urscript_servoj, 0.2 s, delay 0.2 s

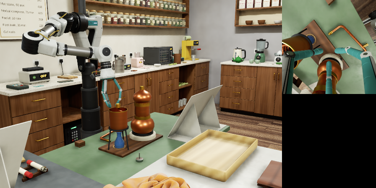R joints 54 63 -81 127 53 -78 -46, 471 -261 927, 17 -2 -99, -39 92 -8, 37, tips 0 -25 199, 21 12 199, -22 12 199. Torso joints 502. Base. Camera 1516 -1332 1292, -60 77 -20, 79 61 -1
servoj([0.9380, 1.0943, -1.4194, 2.2192, 0.9213, -1.3692, -0.8096])
rq_move(201)
set_thumb([0.000, -0.025, 0.199])
set_index([0.021, 0.012, 0.199])
set_middle([-0.022, 0.012, 0.199])
set_torso([0.502])
set_base([0.000, 0.000, 0.0000])

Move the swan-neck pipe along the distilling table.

servoj([0.9317, 1.0802, -1.5188, 2.2008, 0.8972, -1.2875, -1.1335])
rq_move(202)
set_index([0.022, 0.012, 0.199])
set_middle([-0.022, 0.013, 0.200])
set_torso([0.501])
